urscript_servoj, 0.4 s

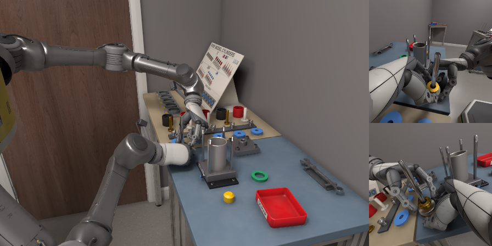R joints 31 25 -59 110 -10 -59 124, 619 51 16, 31 75 -59, 93 -38 0, 27, tips 14 20 134, 17 78 135, 7 48 68, -11 47 60. L joints 69 44 -69 80 128 -59 -18, 625 57 51, -55 -27 -79, -44 90 -1, 26, tips 14 -22 134, 17 -80 136, 7 -47 80, -11 -44 71. Torso joints 652. Base. Camera 444 -740 500, 21 89 -42, 97 -24 -2
servoj([0.5376, 0.4373, -1.0328, 1.9117, -0.1749, -1.0308, 2.1657]) # right
rq_move(189) # right
set_thumb([0.014, 0.020, 0.134]) # right
set_index([0.017, 0.078, 0.135]) # right
set_middle([0.007, 0.048, 0.068]) # right
set_ring([-0.011, 0.047, 0.060]) # right
servoj([1.2101, 0.7685, -1.1987, 1.4014, 2.2343, -1.0320, -0.3132]) # left
rq_move(192) # left
set_thumb([0.014, -0.022, 0.134]) # left
set_index([0.017, -0.080, 0.136]) # left
set_middle([0.007, -0.047, 0.080]) # left
set_ring([-0.011, -0.044, 0.071]) # left
set_torso([0.652])
set_base([0.000, 0.000, 0.0000])

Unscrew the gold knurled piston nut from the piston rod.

servoj([0.5365, 0.4366, -1.0343, 1.9097, -0.1781, -1.0295, 2.1653]) # right
rq_move(226) # right
set_thumb([0.019, 0.045, 0.128]) # right
set_index([0.019, 0.052, 0.128]) # right
set_ring([-0.011, 0.046, 0.061]) # right
servoj([1.2238, 0.7113, -1.1768, 1.3012, 2.2619, -1.1649, -0.4210]) # left
rq_move(218) # left
set_thumb([0.015, -0.030, 0.134]) # left
set_index([0.017, -0.072, 0.136]) # left
set_base([0.000, 0.000, 0.0004])
